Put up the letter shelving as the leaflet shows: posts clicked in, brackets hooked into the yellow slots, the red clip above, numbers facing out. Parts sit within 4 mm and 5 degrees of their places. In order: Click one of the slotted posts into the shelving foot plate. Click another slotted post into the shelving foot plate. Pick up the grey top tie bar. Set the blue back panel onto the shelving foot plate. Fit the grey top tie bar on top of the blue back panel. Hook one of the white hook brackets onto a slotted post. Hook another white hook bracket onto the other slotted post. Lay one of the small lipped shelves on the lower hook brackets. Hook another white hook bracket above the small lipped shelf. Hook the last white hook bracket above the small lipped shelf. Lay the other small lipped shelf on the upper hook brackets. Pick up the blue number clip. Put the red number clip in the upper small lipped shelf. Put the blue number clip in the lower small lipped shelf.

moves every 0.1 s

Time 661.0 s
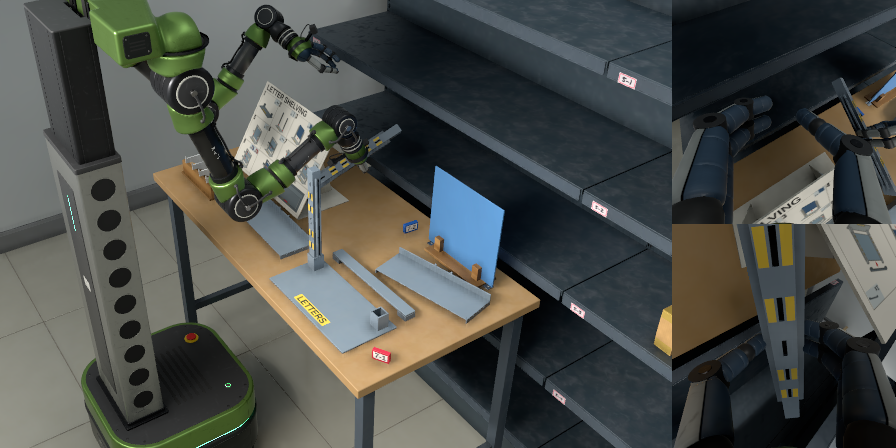C535 R512805778504563578446436555034t500474644i512525646m488525646e433793702 L497754827584552511503517401026t500522646i512479646m488479647e394781806

R489482486510521511500
R490481486510521511500
R490481486510521511500
R492481485510521511500
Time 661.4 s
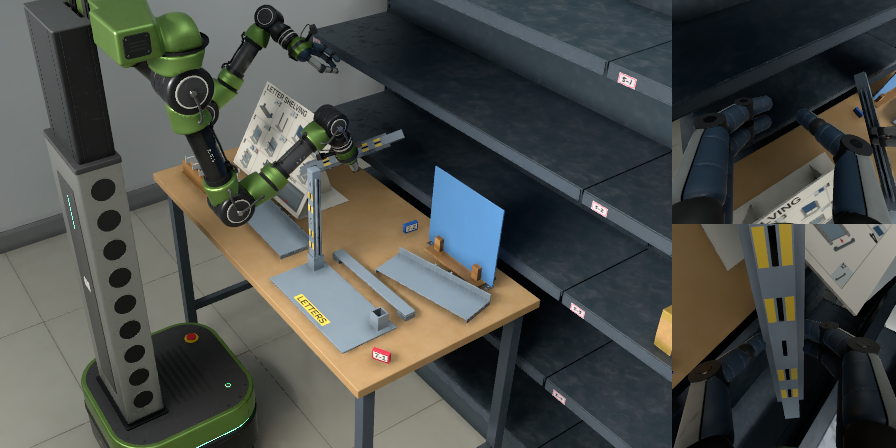C535 R509800774516555582469424557034t500474644i512525646m488525646e429795699 L497754827584552511503517401026t500522646i512479646m488479647e394781806

R492482484510521511500
R493481484510521512500
R494482484511521512500
R495481484511520512500
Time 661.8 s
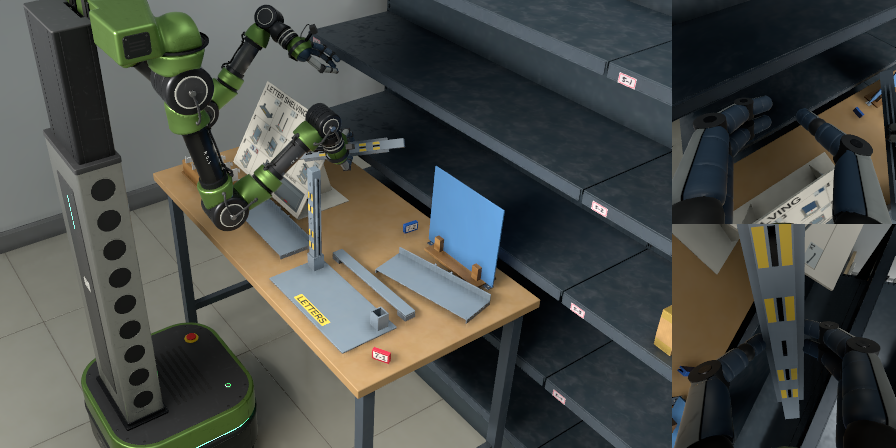C535 R508794769529549582492415553034t500474644i512525646m488525646e425796696 L497754827584552511503517401026t500522646i512479646m488479647e394781806

R496482483511520512500
R497482482511520512500
R499483482512519512500
R500483482513519513500
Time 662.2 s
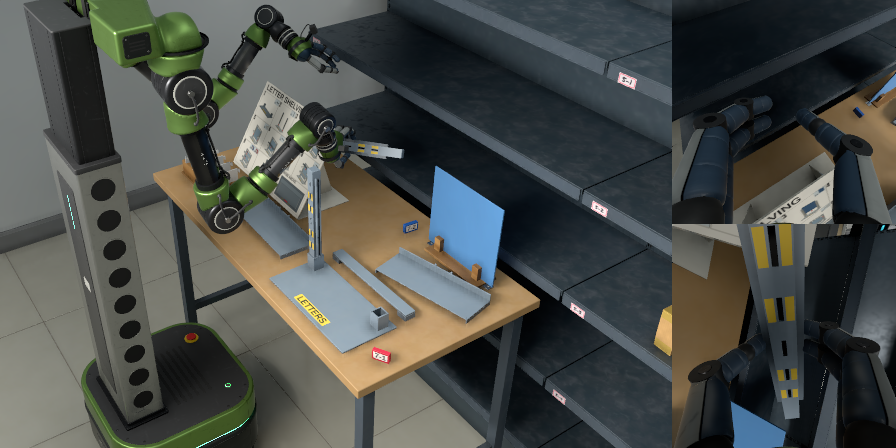C535 R507788764542543580515410541034t500474644i512525646m488525646e422796694 L497754827584552511503517401026t500522646i512479646m488479647e394780806

R501484481513519513500
R502485481513519513500
R504486481513518513500
R506487481513517513500
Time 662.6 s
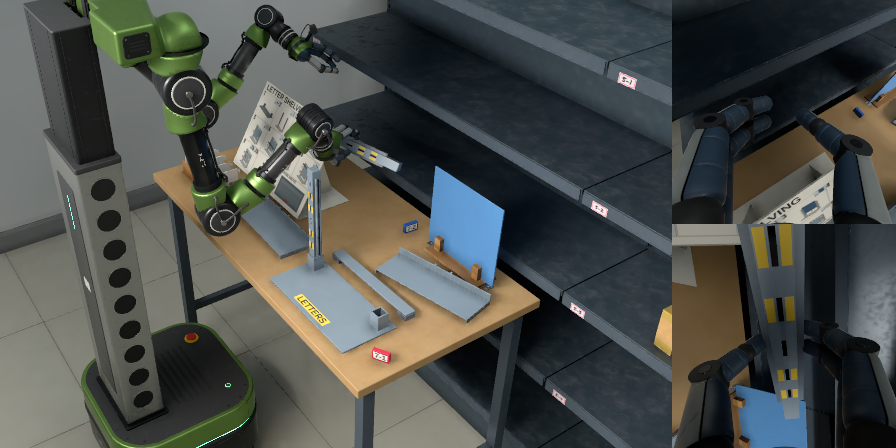C535 R508784758553538576535409522034t500474644i512525646m488525646e421797692 L497754827584552511503517401026t500522646i512479646m488479647e394780806

R507488480513517514500
R508490480513517515500
R509491480514517515500
R511492479514516515500
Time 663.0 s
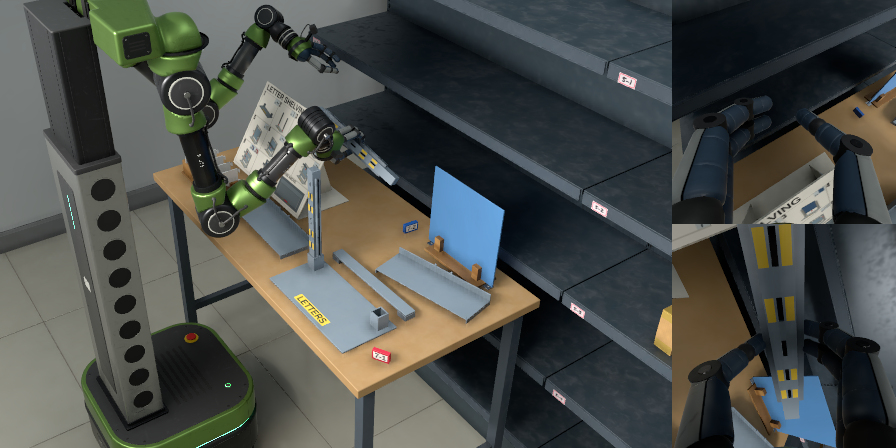C535 R511780752560537571551414501034t500474644i512525646m488525646e421797691 L497755827584552511503517401026t500522646i512479646m488479647e394780806

R512493479514516515500
R513495479514515515500
R514497479514515516500
R515498478514515516500
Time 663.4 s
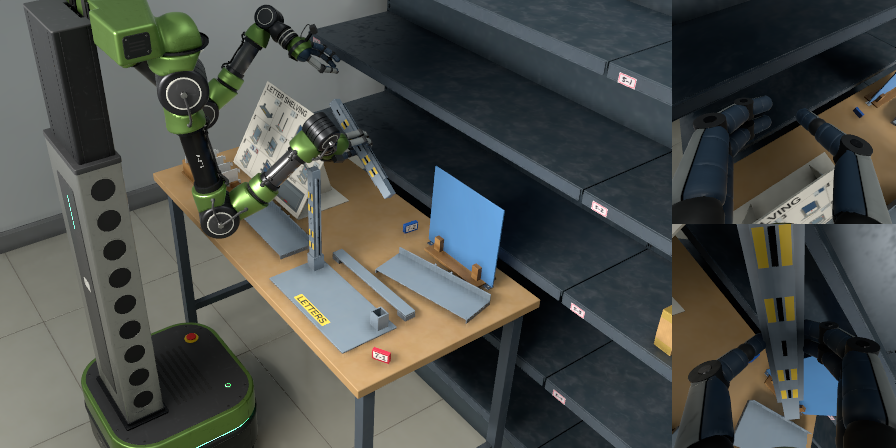C535 R516779745566537565563426478034t500474644i512525646m488525646e422797690 L497754827584552511503517401026t500522646i512479646m488479647e394780806

R516499478515514516500
R517500478515514516500
R517502478515514517500
R518504478514514517500
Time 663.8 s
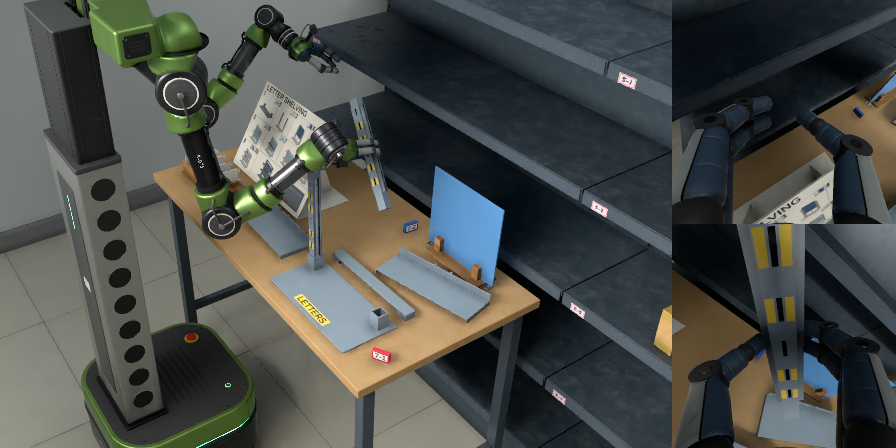C535 R522779738569539561570444456034t500474644i512525646m488525646e424796689 L497754827584552511503517401026t500522646i512479646m488479647e394780806

R518504478514513517500
R519505478514513517500
R519506477515513517500
R520507477515513517500
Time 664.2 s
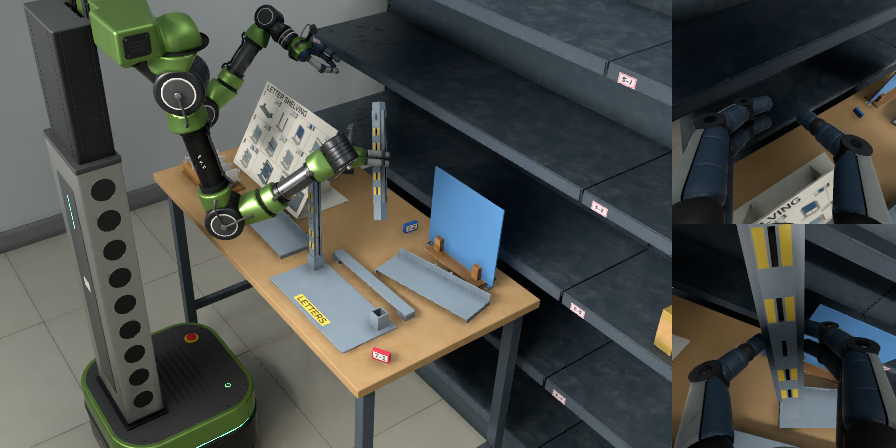C535 R528782730570543557571466439034t500474644i512525646m488525646e427796687 L497754827584552511503517401026t500522646i512479646m488479647e394780806

R520507478515513517500
R520508478515513517500
R519508480514512516500
R513506485510509512500
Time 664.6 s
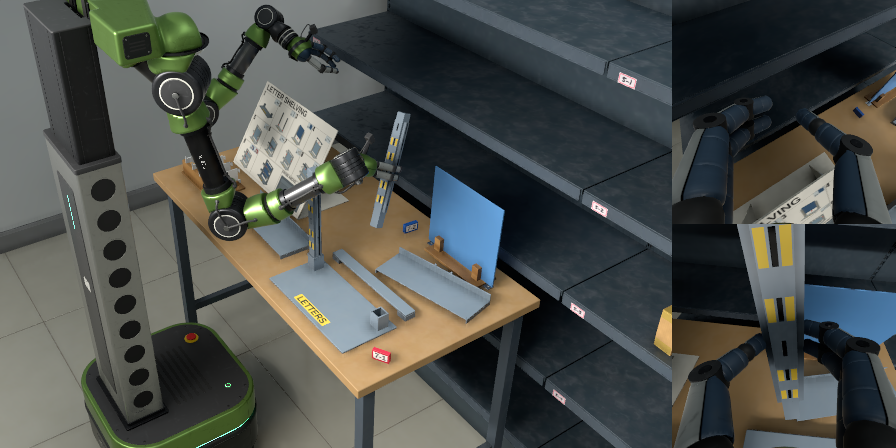C535 R535785723569547555566491425034t500474644i512525646m488525646e430795685 L497754827584552511503517401026t500522646i512479646m488479647e394780806

hold
hold
R499498499
hold
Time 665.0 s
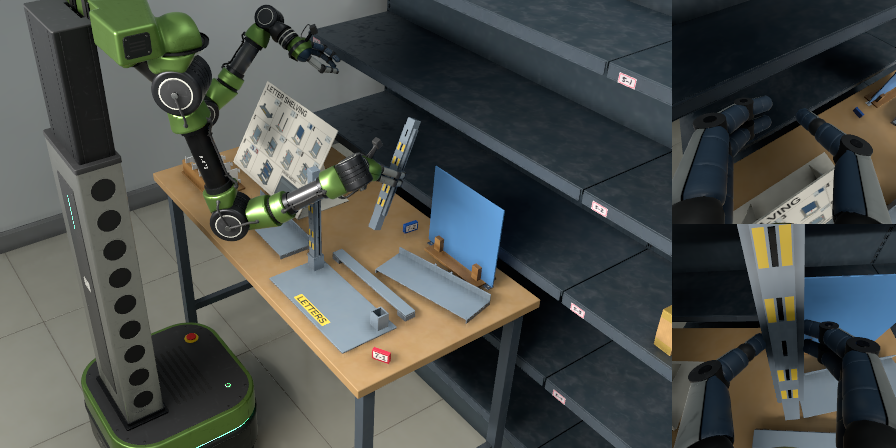C535 R537786721569548554563499422034t500474644i512525646m488525646e431795685 L497754827584552511503517401026t500522646i512479646m488479647e394780806

hold
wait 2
R498498501
hold
hold
